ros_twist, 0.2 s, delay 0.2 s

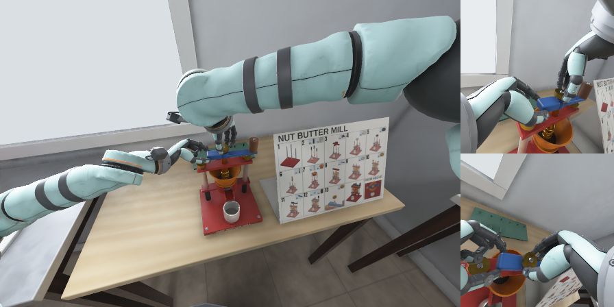R 493 79 1092, 0 0 -100, 95 -30 0, 26, tips 14 17 104, 18 57 106, 2 54 105. L 475 130 1065, 22 -83 -52, -98 -19 -10, 11, tips 13 -24 104, 13 -59 105, 5 -38 52. Base. Head 8 33. Camera 158 15 1362, 75 11 -66, 13 -99 -2

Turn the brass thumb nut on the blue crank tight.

right_twist: {linear: {x: 0.000, y: 0.000, z: 0.000}, angular: {x: 0.00, y: 0.00, z: 0.00}}
right_gripper: {position: 0.038}
right_thumb: {thumb_x: -0.001, thumb_y: 0.017, thumb_z: 0.001}
right_index: {index_x: -0.004, index_y: -0.010, index_z: 0.002}
right_middle: {middle_x: 0.005, middle_y: -0.002, middle_z: 0.000}
left_twist: {linear: {x: 0.000, y: 0.000, z: 0.000}, angular: {x: 0.00, y: 0.00, z: 0.00}}
left_gripper: {position: 0.000}
left_thumb: {thumb_x: 0.000, thumb_y: 0.000, thumb_z: 0.000}
left_index: {index_x: 0.000, index_y: 0.000, index_z: 0.000}
left_middle: {middle_x: 0.000, middle_y: 0.000, middle_z: 0.000}
cmd_vel: {linear: {x: 0.000, y: 0.000}, angular: {z: 0.00}}
head: {pan: 0.00, tilt: 0.00}
